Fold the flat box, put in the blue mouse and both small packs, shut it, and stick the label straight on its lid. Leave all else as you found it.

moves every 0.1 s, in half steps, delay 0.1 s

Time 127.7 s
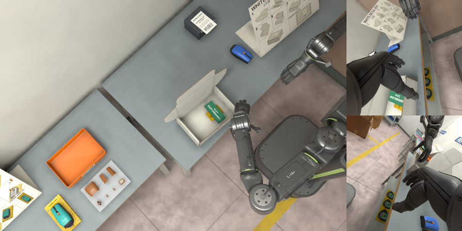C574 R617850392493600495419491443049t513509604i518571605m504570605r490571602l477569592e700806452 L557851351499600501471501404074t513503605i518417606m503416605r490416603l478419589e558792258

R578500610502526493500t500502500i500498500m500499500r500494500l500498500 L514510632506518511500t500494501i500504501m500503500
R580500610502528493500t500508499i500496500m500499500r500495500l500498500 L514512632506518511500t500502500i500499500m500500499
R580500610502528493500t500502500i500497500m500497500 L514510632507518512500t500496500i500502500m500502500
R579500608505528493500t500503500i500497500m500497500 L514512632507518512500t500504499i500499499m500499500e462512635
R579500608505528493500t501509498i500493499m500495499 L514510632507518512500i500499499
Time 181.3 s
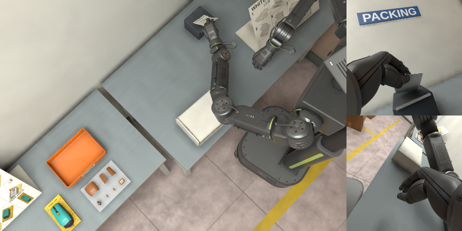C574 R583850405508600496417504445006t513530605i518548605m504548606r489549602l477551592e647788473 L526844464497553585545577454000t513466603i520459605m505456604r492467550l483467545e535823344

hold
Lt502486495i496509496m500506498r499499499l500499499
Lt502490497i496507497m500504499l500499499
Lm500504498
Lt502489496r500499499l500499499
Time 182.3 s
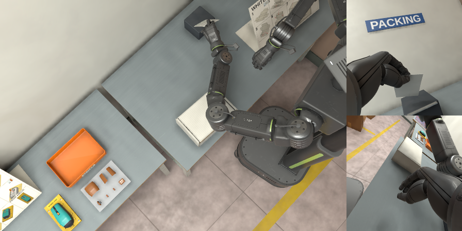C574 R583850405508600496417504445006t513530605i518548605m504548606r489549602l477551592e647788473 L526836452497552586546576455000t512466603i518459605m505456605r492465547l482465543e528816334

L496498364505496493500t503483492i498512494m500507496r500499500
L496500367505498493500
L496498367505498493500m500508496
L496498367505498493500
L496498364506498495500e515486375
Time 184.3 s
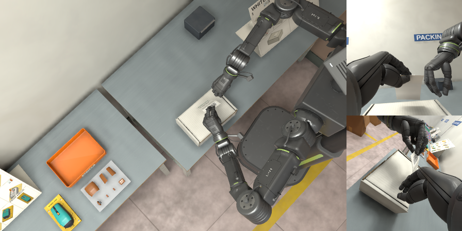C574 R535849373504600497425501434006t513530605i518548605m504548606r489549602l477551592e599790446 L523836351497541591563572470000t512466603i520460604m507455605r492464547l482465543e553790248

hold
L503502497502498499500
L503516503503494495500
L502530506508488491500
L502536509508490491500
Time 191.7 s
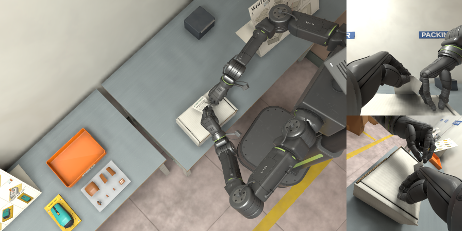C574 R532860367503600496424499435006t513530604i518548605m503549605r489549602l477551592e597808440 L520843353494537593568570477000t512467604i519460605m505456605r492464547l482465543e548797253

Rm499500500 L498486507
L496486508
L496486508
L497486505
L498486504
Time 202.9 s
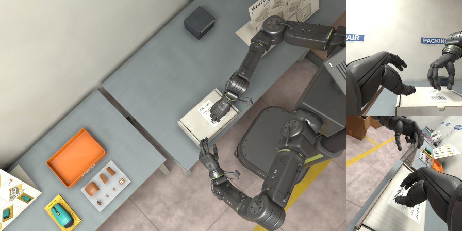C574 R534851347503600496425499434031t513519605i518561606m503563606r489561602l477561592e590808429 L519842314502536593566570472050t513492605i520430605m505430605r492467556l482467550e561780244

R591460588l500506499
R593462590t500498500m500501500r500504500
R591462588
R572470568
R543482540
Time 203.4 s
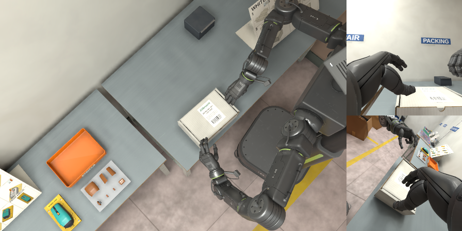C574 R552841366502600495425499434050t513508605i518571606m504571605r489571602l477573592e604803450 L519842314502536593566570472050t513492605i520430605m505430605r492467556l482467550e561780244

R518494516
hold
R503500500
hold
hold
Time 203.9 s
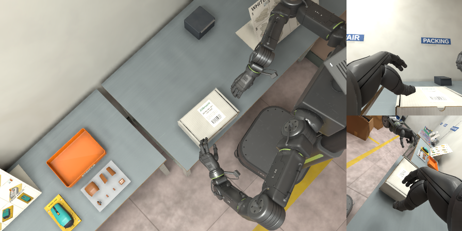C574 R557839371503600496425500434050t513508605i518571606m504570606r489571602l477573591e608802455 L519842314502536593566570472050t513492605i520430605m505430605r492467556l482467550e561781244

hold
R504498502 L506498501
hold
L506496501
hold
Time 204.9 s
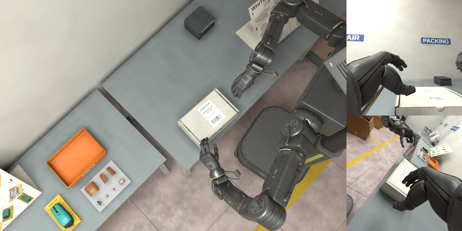C574 R558839371503600496425500434050t513508605i518571606m504570606r489571602l477573591e608802455 L519841314502536593566570472050t513492605i520430605m505430605r492467556l482467550e561780244

hold
hold
hold
hold
hold
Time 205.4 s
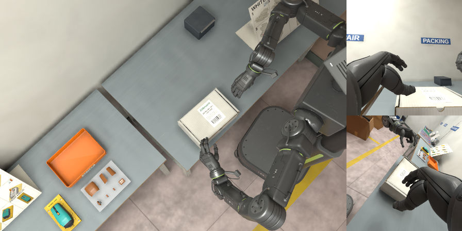C574 R558839371503600496425500434050t513508605i518571606m504570606r489571602l477573591e608802455 L519841314502536593566570472050t513492605i520430605m505430605r492467556l482467550e561780244

done
